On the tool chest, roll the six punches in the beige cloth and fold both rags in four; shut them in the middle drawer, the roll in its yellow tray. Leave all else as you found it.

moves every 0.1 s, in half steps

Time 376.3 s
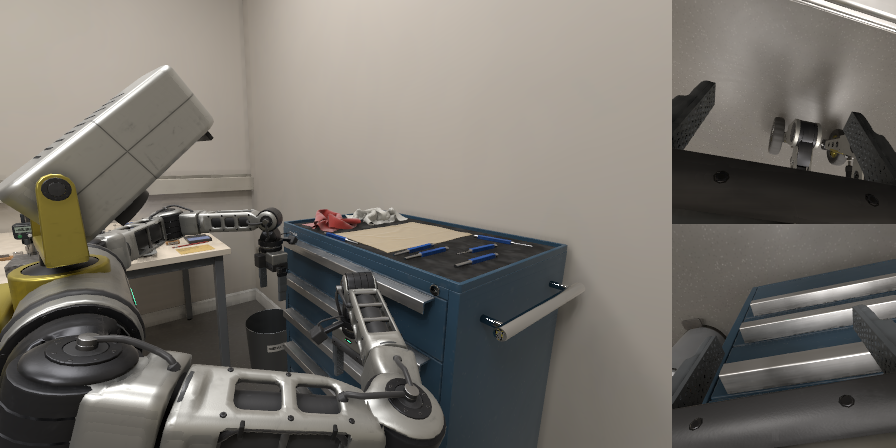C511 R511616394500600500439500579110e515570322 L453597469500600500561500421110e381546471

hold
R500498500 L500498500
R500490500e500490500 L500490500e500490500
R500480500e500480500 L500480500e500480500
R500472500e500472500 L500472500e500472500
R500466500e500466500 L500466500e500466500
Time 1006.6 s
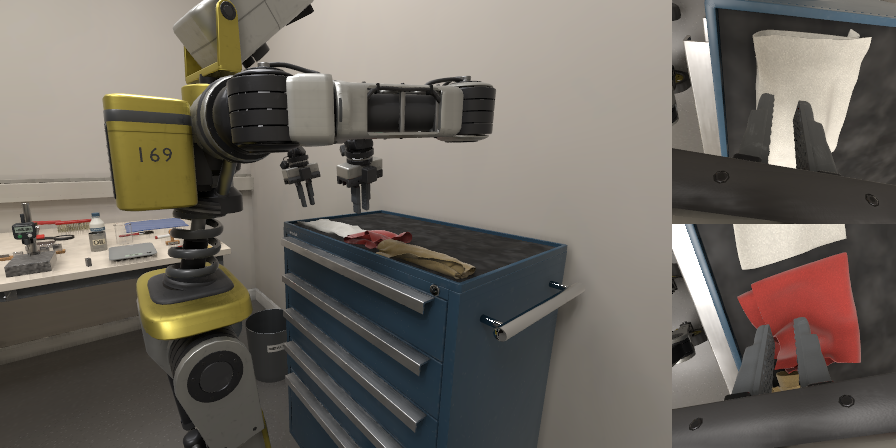C511 R518533455507596527580479557018e549483380 L477538512520598503586481547018e394479520

R574484432492498509500 L506494500
R572482434492498509500 L500500500500500500500
R572482434493498510500
R574484432494498509500
R568486438493498507500
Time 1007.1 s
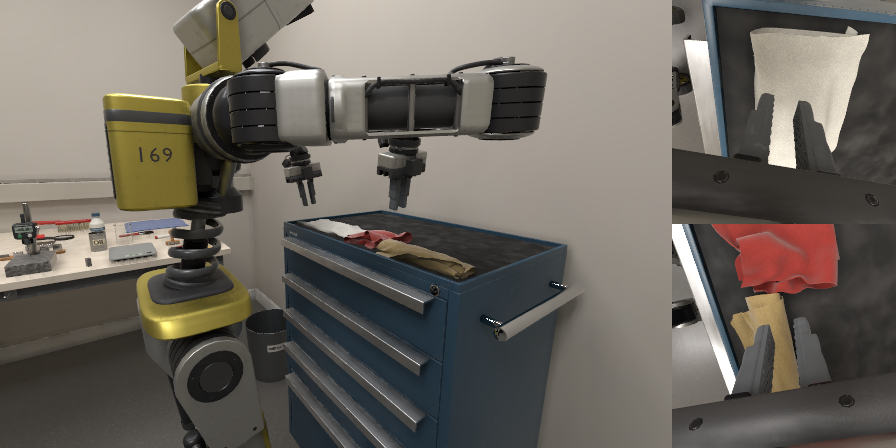C511 R538529437498598521580489559018e552483357 L478538512519598503586482547018e396479521

R542490462
R514496488 L499500501
hold
hold
L507504496501516501526
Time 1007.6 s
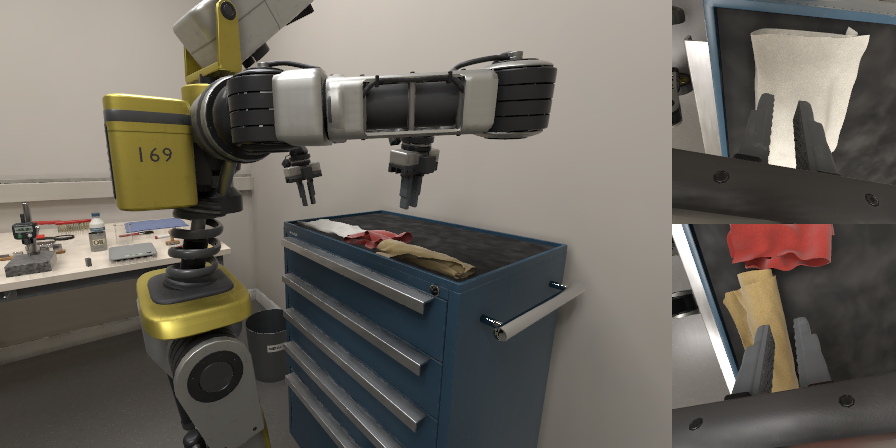C511 R541528434497598519580491560018e552483352 L478538512519598503587482546018e396479521

L514508491506532503500
L518510490507538504500
L518508490506538506500e528488505
L518508490504536504500e530488504
L518508490506536503500e524492504
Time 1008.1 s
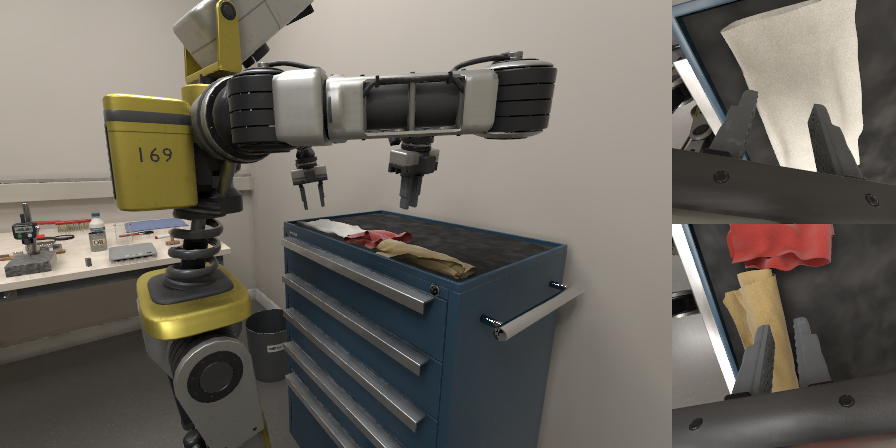C511 R541528434497598519580491560018e552483352 L483540510516599503598484512044e403477522

L517510491506538503500
L517510491506538506500
L517510491506536506500
L518508490506536503500
L517508491506536503500
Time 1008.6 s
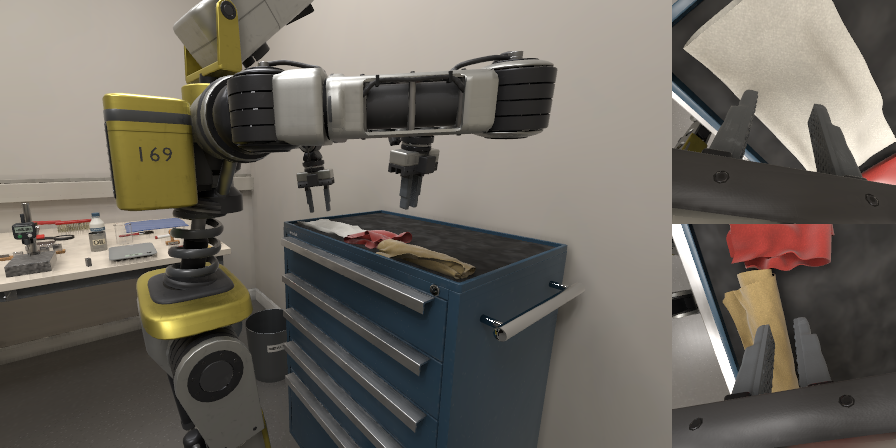C511 R541528434497598519580491560018e552483352 L487543507513599503597488477044e410476523

L517510491504536504500
L518510493504538504500
L520508491506538503500
L518508490507536504500e530492498
Re499494499 L517508491507536504500e527490498
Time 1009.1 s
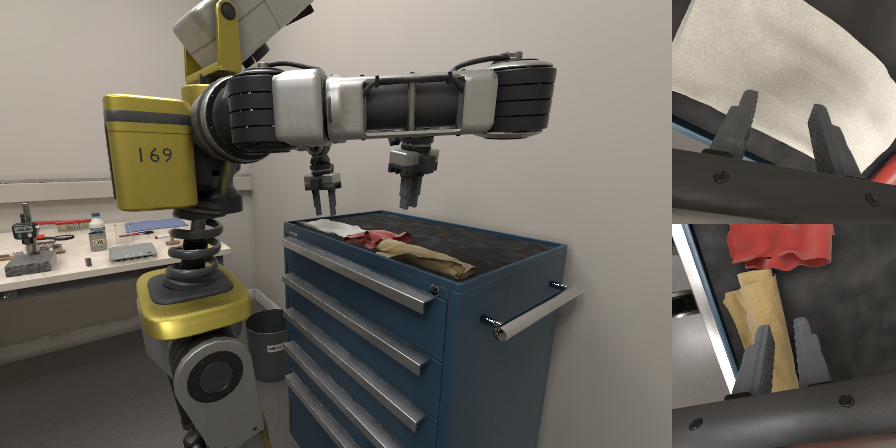C511 R541528434497598519580491560018e552483352 L492545505510599504583494445044e418475523

L517508491504536504500
L517508491504536504500
L517510491507536504500
L517510491506534503500
L511516494503522503500
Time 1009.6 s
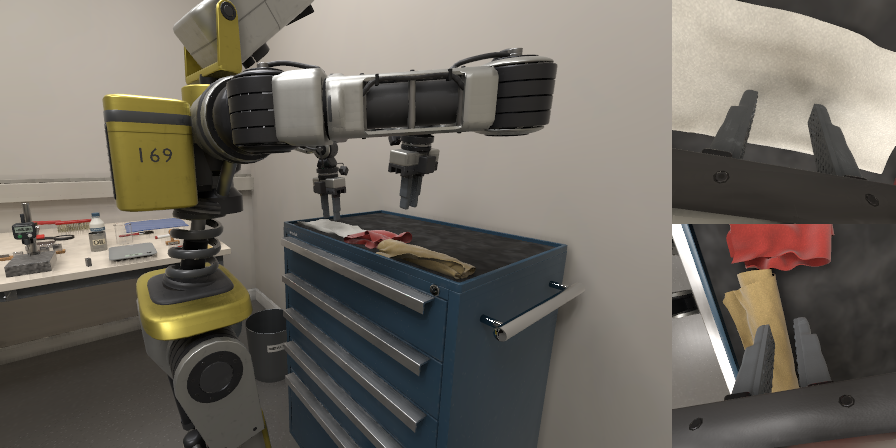C511 R541528434497598519580491560018e552482352 L497548502508599506561500421044e425475522

L506520497
L503524497
L503522497
L503518497
L501514499
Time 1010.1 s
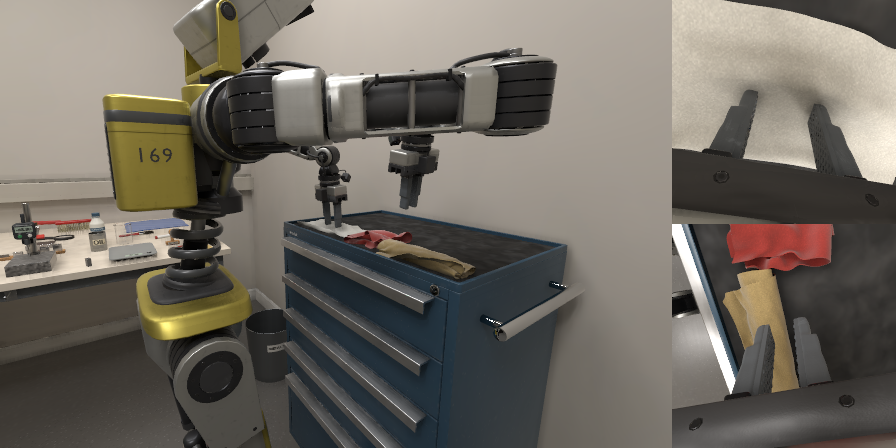C511 R541528434497598519580491560018e552482352 L497553502508600506560500420044e428477522

L500510500
L500510500
hold
hold
hold
L499504499500500500497
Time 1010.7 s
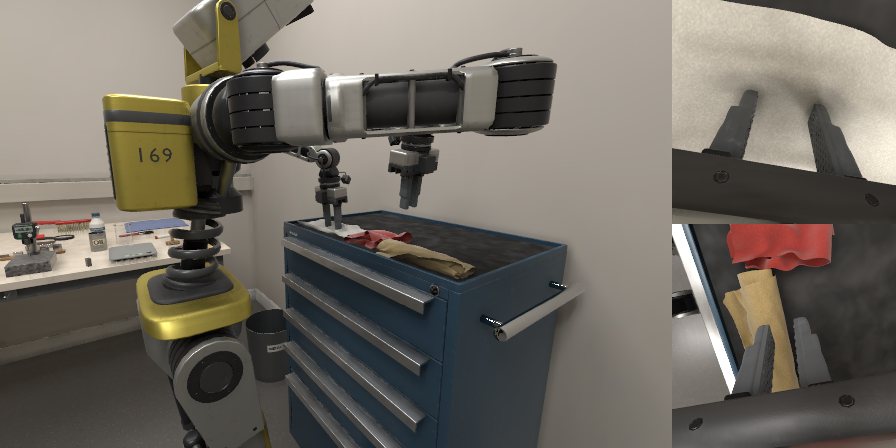C511 R541528434497598519580491560018e552482352 L497555502508599506560500420044e429478522

hold
L499504501500500500497
hold
L499504501500500500497
hold
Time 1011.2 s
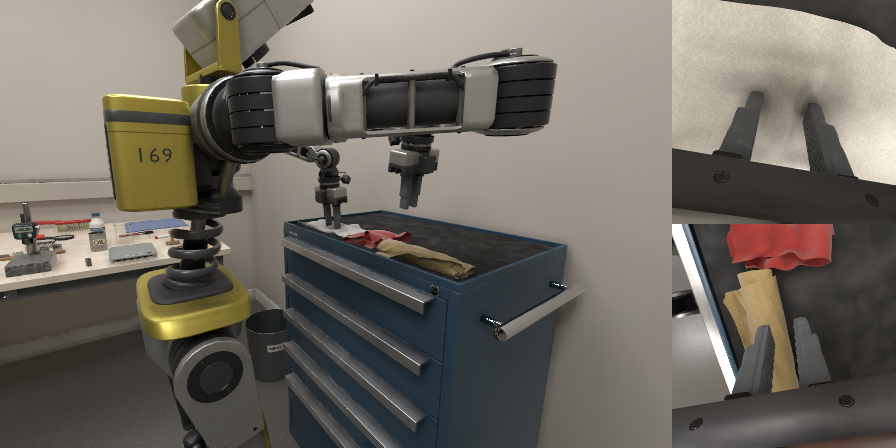C511 R541528434497598519580491560018e552482352 L497555502508599506560500420036e428478522

L500504500500500500497
hold
L499504499499500501497
hold
L499504501500500500497
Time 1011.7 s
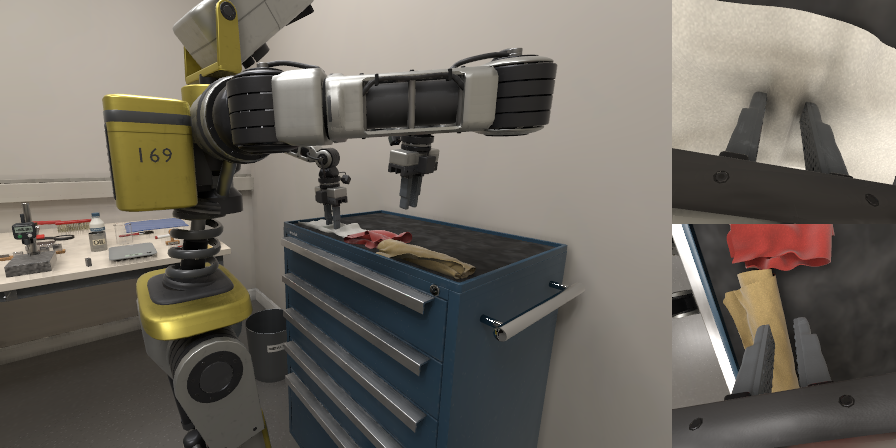C511 R541528434497598519580491560018e552482352 L497555502508599506560500420030e428478522

hold
L497504500500500500497
hold
L500504500500500500497
hold
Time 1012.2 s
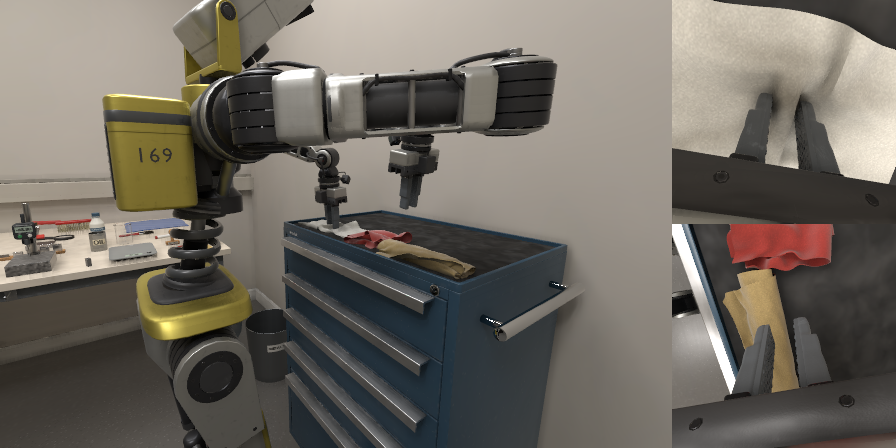C511 R541528434497598519580491560018e552482352 L497555502509599506560500420021e428478522

L500504500499500501497
hold
L500504500500500500497
hold
L497504500500500500497
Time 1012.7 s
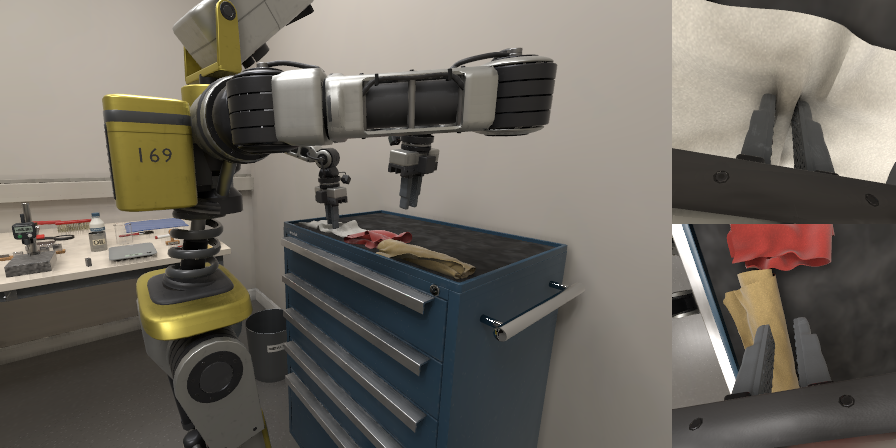C511 R541528434497598519580491560018e552482352 L497555502508599506560500420016e428478522

hold
L500504500500500500497
hold
hold
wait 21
L499504499500500500497
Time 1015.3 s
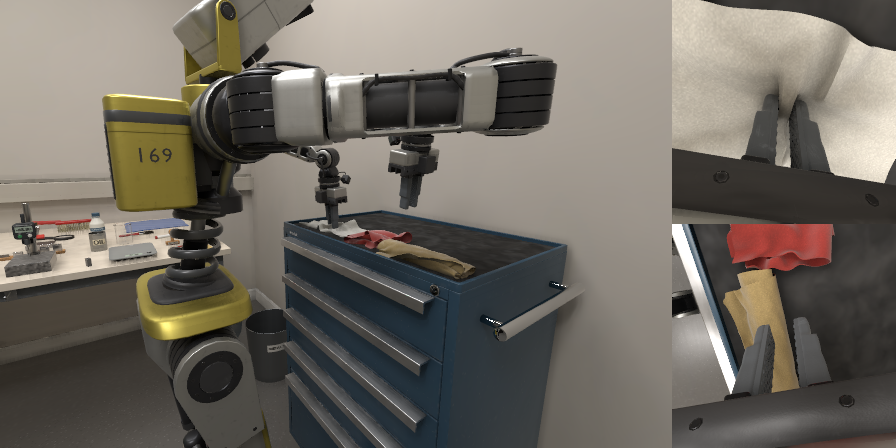C511 R541528434497598519580491560018e552482352 L497555502509599506560500420011e428478522

L499504499500500500504
hold
L499504501499500501504
hold
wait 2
L500500500
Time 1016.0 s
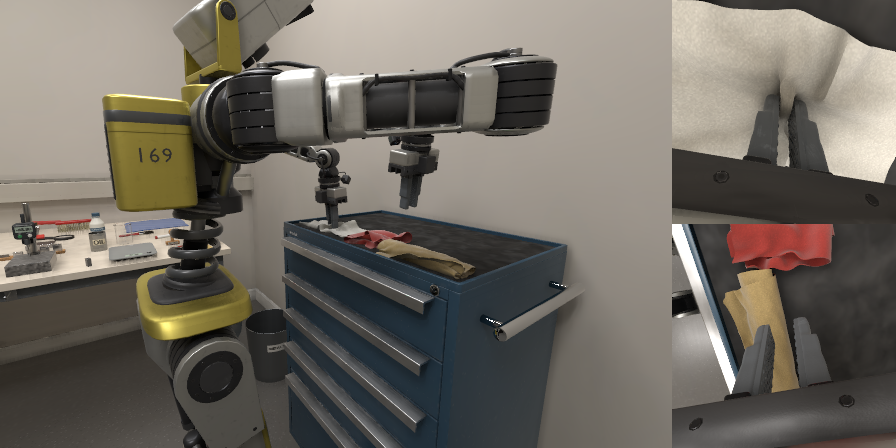C511 R541528434497598519580491560018e552482352 L497555502508599506560500420010e428478522

L500496500
L500492500
L500488500
L500478500
L501468499e496482499
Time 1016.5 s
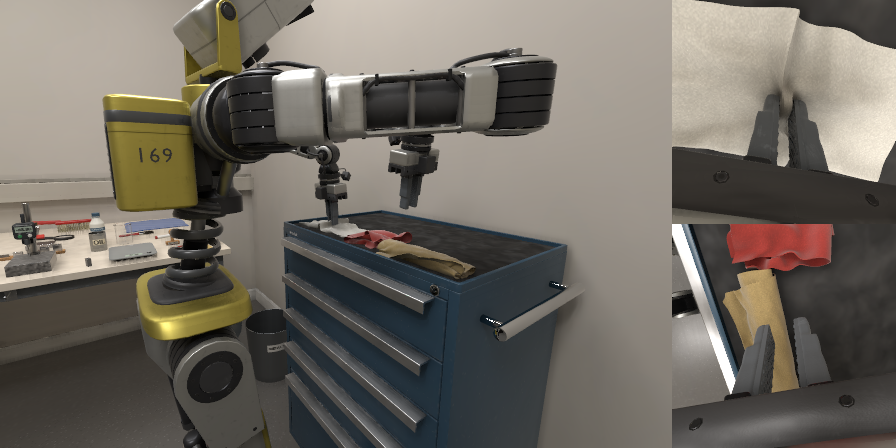C511 R541528434497598519580491560018e552482352 L497551502508599506560500420010e428477522

L503464497e497476497
L501466496
L500466497
L501464499
L501464499
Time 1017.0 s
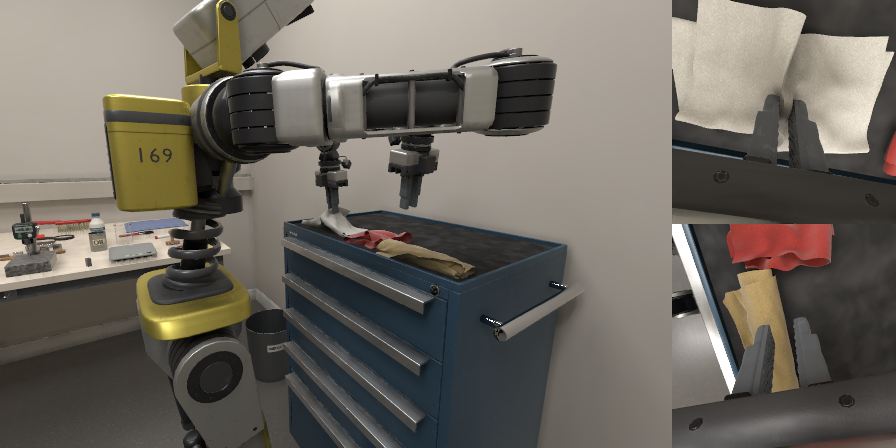C511 R541528434497598519580491560018e552482352 L498541501508600506560500420010e427472521

L503464497
L506464494
L507462493499500501500
L506462491499500504500
L508462491499500504500
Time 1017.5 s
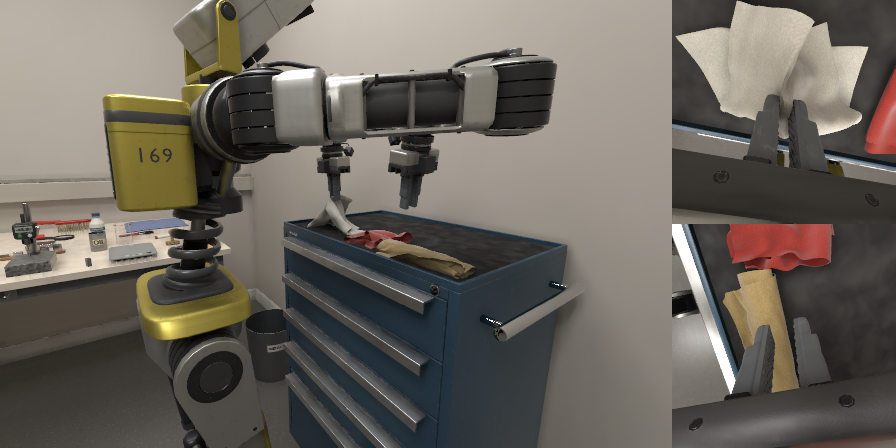C511 R541528434497598519580491560018e552482352 L499531499506600505560500420010e428468521

L508462491497500503500
L507460490497500503500
L507460490497500503500
L508462491497500503500
L507462493497500503500
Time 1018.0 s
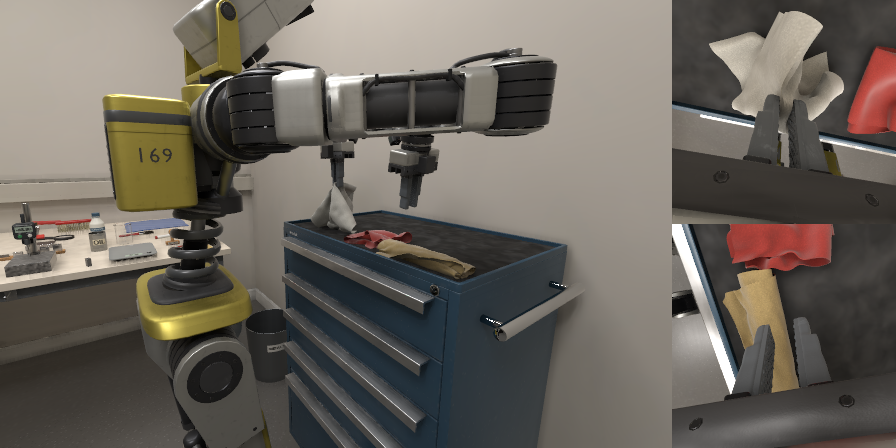C511 R541528434497598519580491560018e552482352 L501520497504600502560500420010e430464519

L506464491497500503500e510478490
L503478494
L501494499
hold
L500500500
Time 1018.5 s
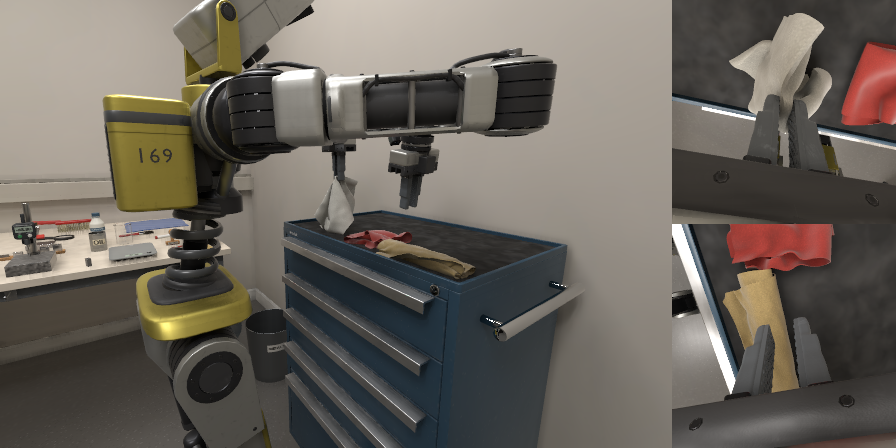C511 R541528434497598519580491560018e552482352 L502516496503600501560499420010e432462518

hold
hold
hold
hold
hold
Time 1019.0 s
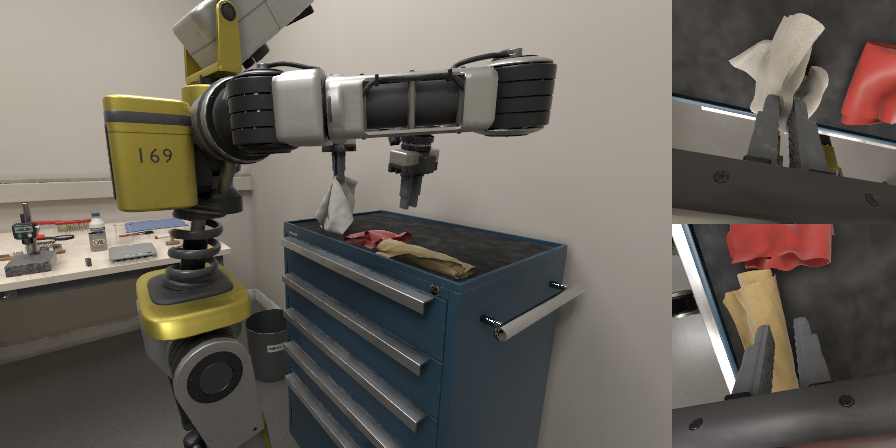C511 R541528434497598519580491560018e552482352 L502516496503600501560499420010e432462518

hold
hold
hold
hold
hold
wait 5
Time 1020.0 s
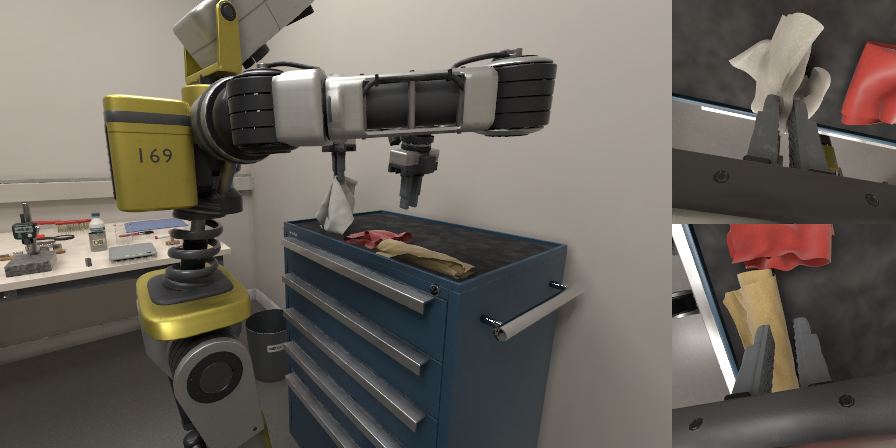C511 R541528434497598519580491560018e552482352 L502516496503600501560499420010e432462518

L489482500
L476462499500500503500
L470452499499500504500
L470454499
L470456499497500503500
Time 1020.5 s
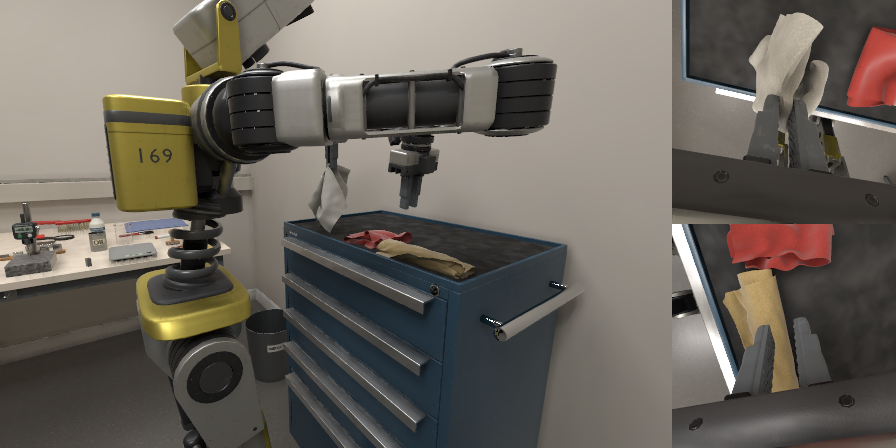C511 R541528434497598519580491560018e552482352 L495506496501600501560500420010e427459518

L472454498497500503500
L473450496
L476448493
L477446492e486476492
L479450493
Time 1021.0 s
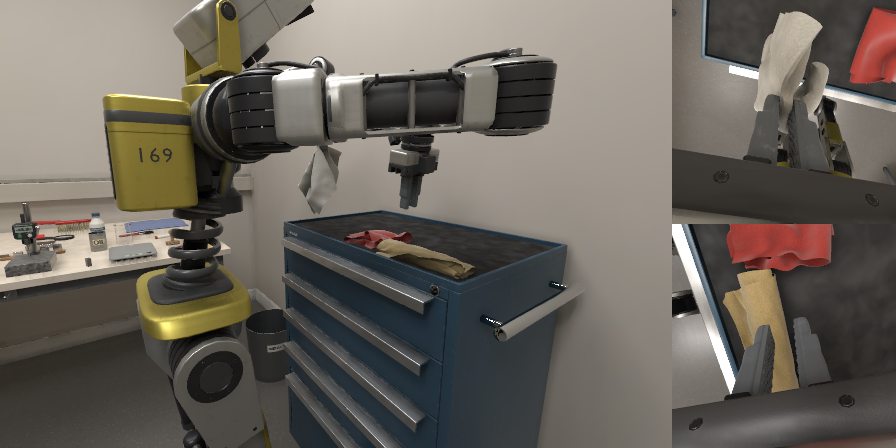C511 R541528434497598519580491560018e552482352 L488492494500600500560500420010e422455516

L487470496
L496490499
hold
hold
hold
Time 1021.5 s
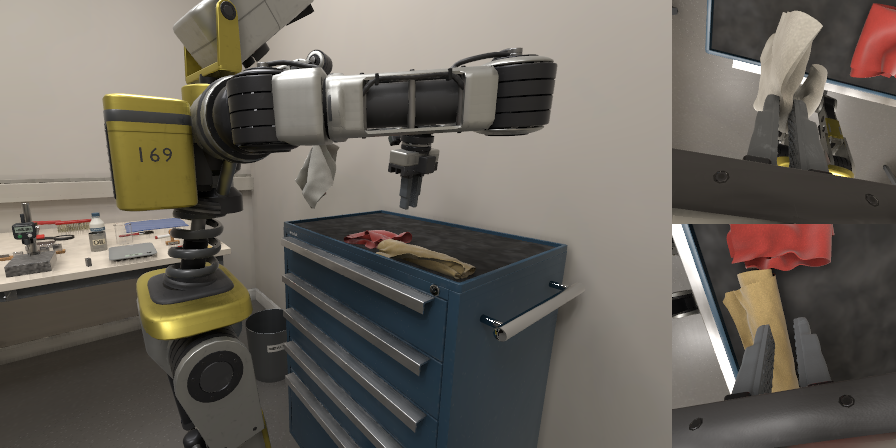C511 R541528434497598519580491560018e552482352 L487490494500600500560500420010e421453516

hold
hold
hold
hold
hold
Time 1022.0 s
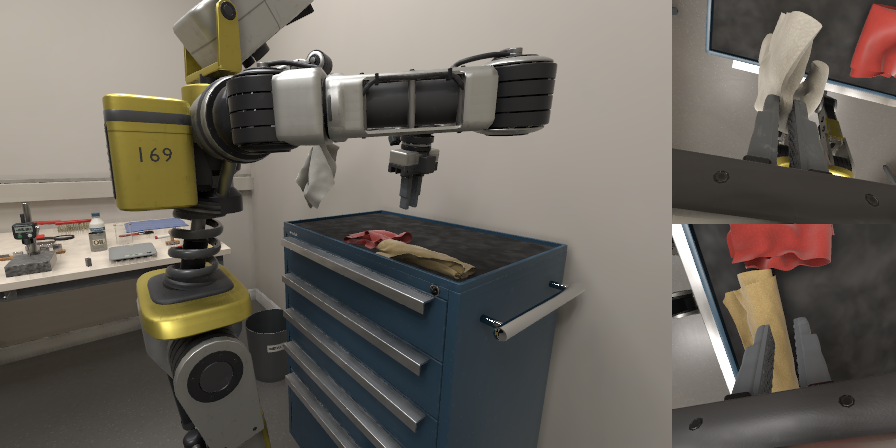C511 R541528434497598519580491560018e552482352 L487490494500600500560500420010e421453516

hold
hold
hold
hold
hold
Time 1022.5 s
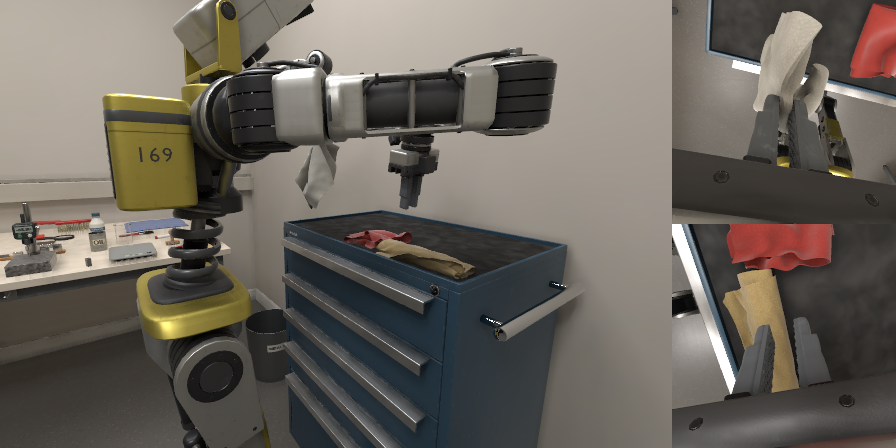C511 R541528434497598519580491560018e552482352 L487490494500600500560500420010e421453516

hold
hold
hold
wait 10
L503500503
L517500514
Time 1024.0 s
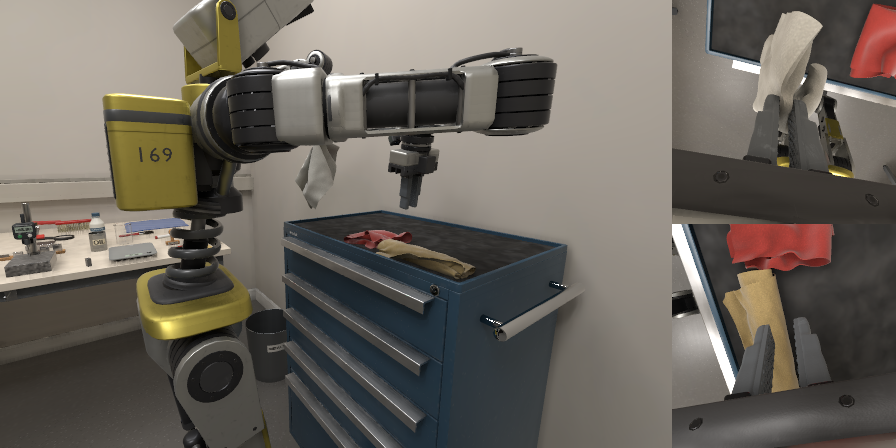C511 R541528434497598519580491560018e552482352 L487490494500600500560500420010e421453516

L530500526
L537502530
L539500532
L539500532
L537500533
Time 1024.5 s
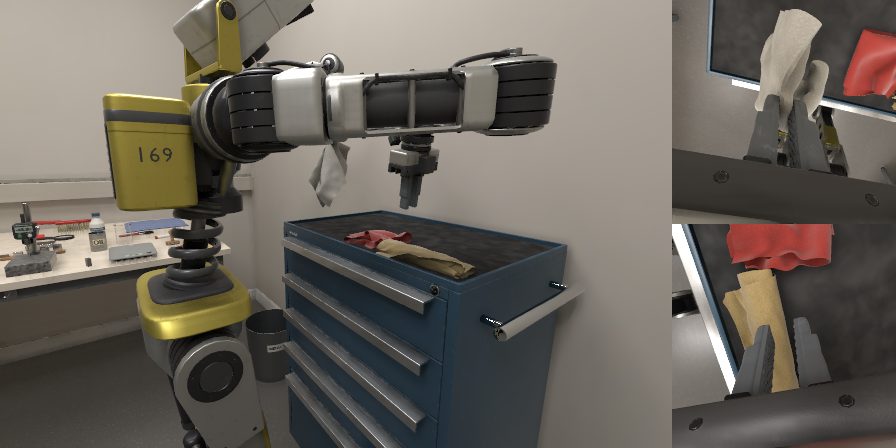C511 R541528434497598519580491560018e552482352 L497490502500600499560500420010e429454515

L537500533e530494490
L539500532
L537500530
L537500530
L537500533
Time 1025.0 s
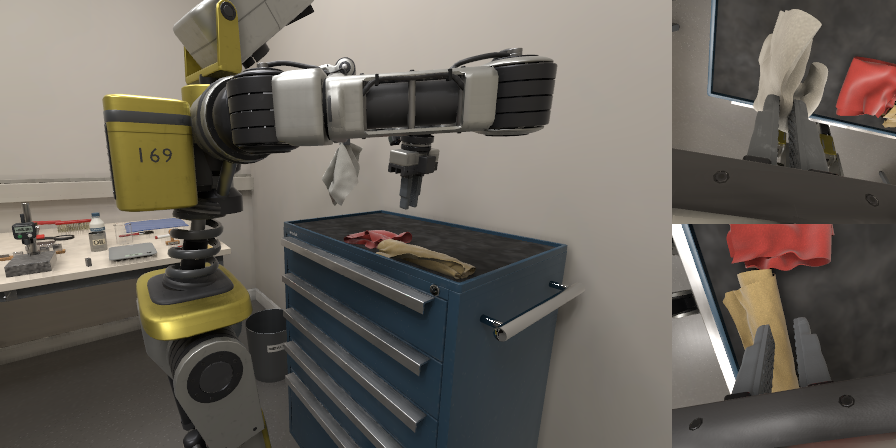C511 R541528434497598519580491560018e552482352 L507490511500600499560500420010e438454512

L534500531
L522500518
L507500507
hold
L500500500
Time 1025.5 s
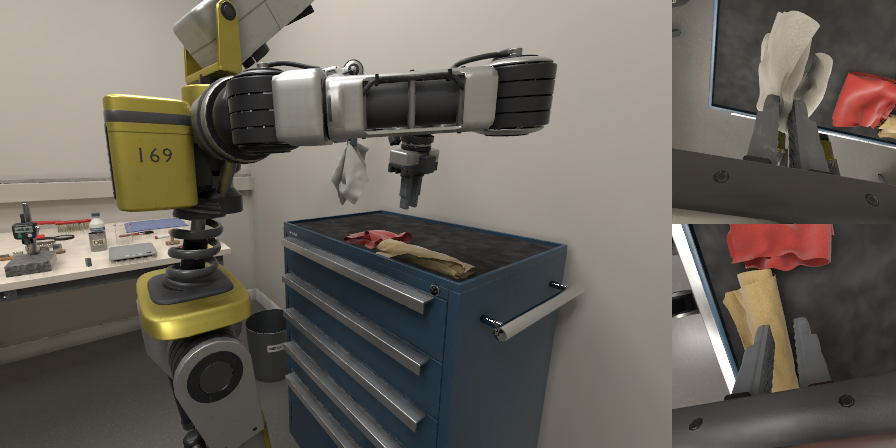C511 R541528434497598519580491560018e552482352 L512490515500600500560500420010e443454511

hold
hold
hold
hold
hold
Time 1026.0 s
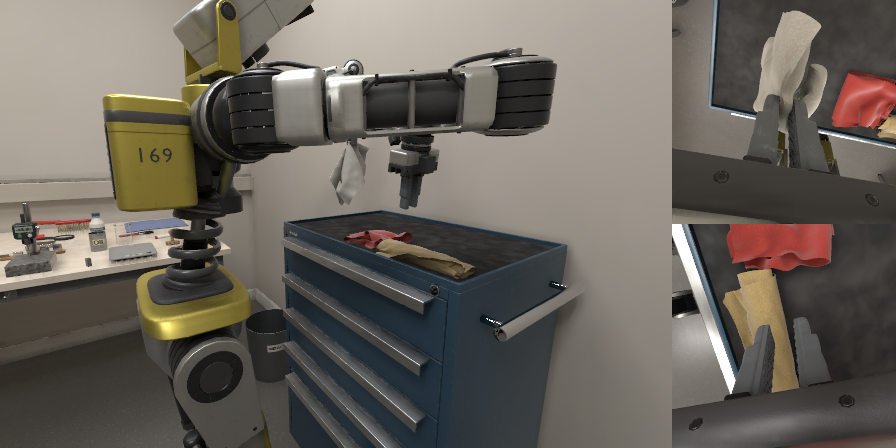C511 R541528434497598519580491560018e552482352 L512490515500600500560500420010e443454510

hold
hold
hold
hold
hold
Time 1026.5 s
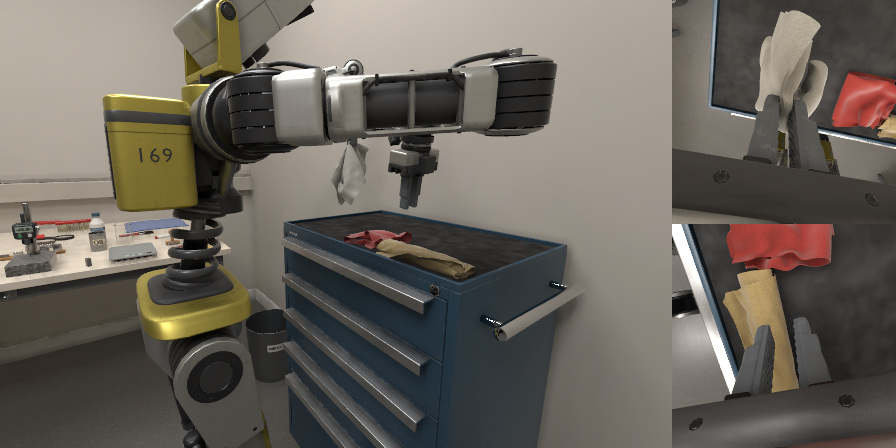C511 R541528434497598519580491560018e552482352 L512490515500600500560500420010e443454510

hold
hold
hold
hold
hold
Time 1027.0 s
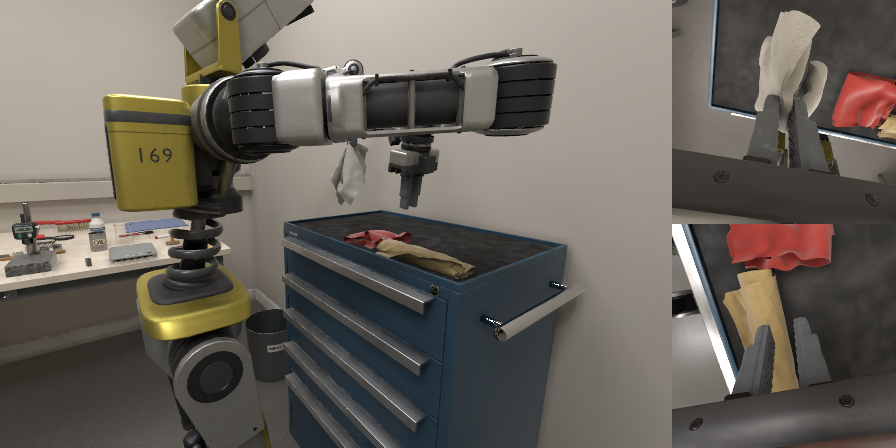C511 R541528434497598519580491560018e552482352 L512490515500600500560500420010e443454510

hold
hold
hold
hold
hold
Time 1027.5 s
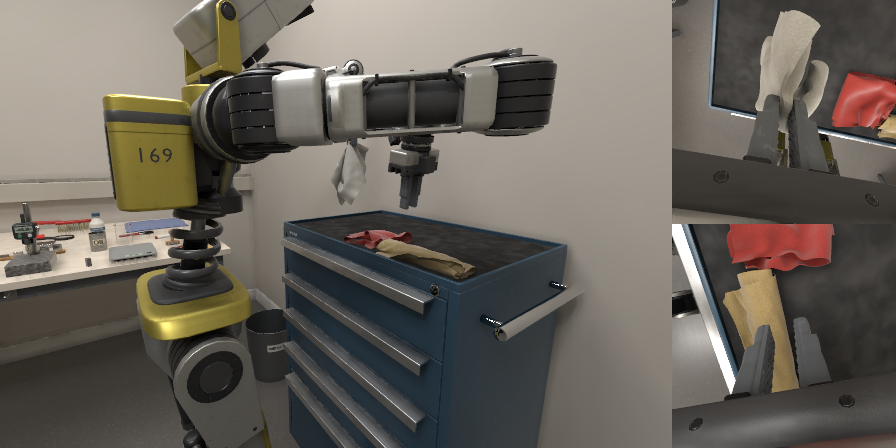C511 R541528434497598519580491560018e552482352 L512490515500600500560500420010e443454511

hold
hold
hold
hold
L520506517507500493500
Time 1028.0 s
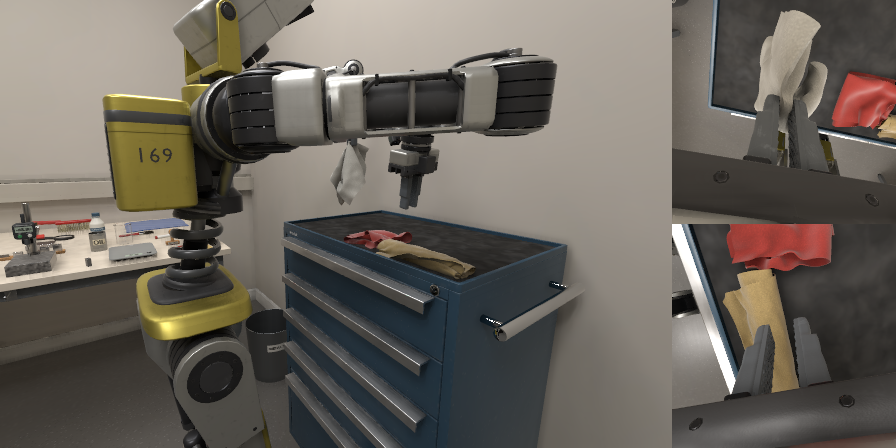C511 R541528434497598519580491560018e552482352 L513490515501600500560500420010e443454511

L540514530512500484500
L547518537512500481500
L547516537514500480500
L547514537515500481500
L549514536515500481500
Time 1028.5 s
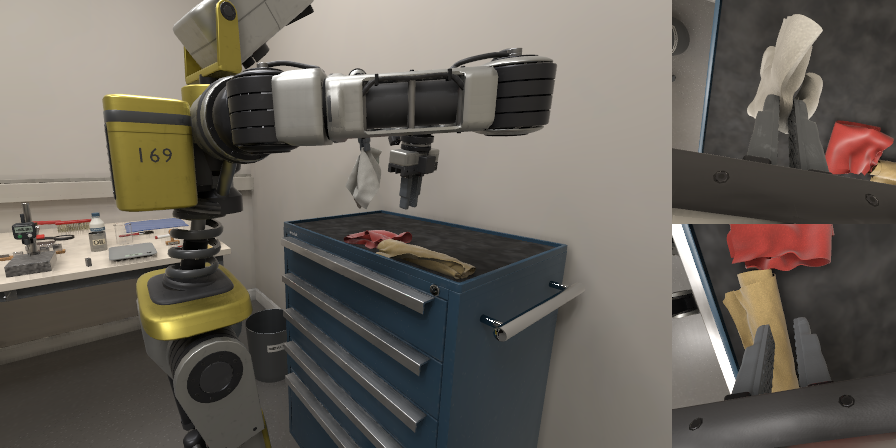C511 R541528434497598519580491560018e552482352 L525494525517598513560500420010e446457510

L549516536515500481500
L544516535514500480500
L522526518510500487500e490506507
L499536499504500493500
L486538489503500494500
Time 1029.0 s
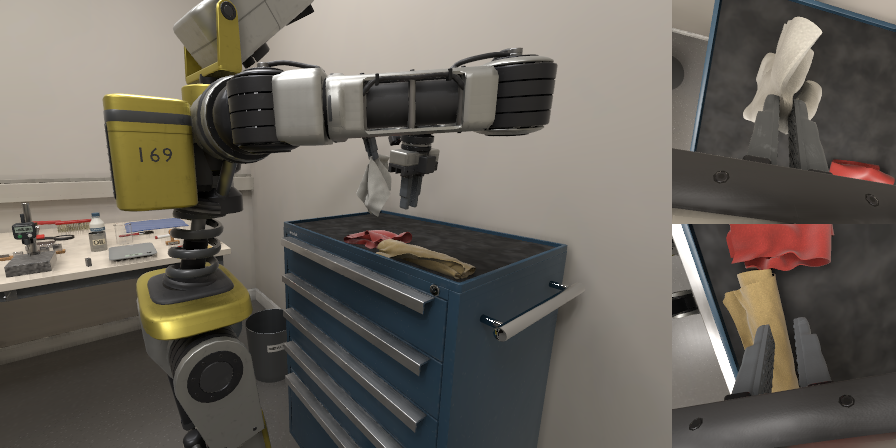C511 R541528434497598519580491560018e552482352 L531501530529593521560500420010e445459512

L483540489503500497500
L481538485
L478534482
L474534481
L474534481
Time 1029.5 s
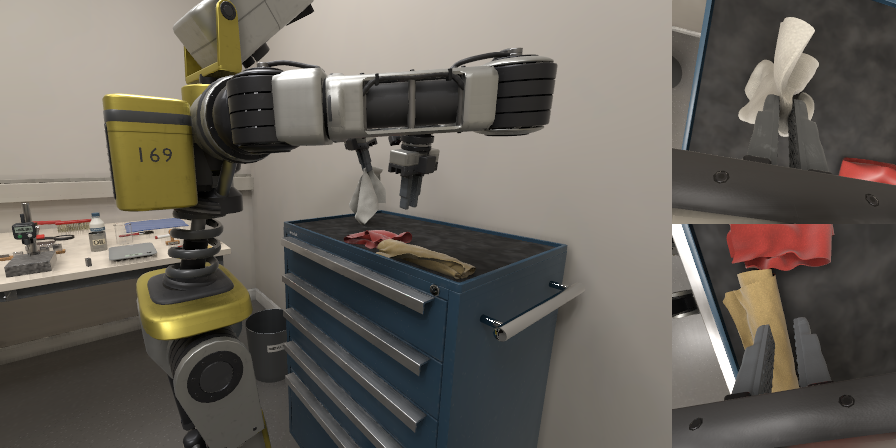C511 R541528434497598519580491560018e552482352 L526511525530593522560500420010e438463516

L474534481
L474534481
L476536479
L474534481
L474532481
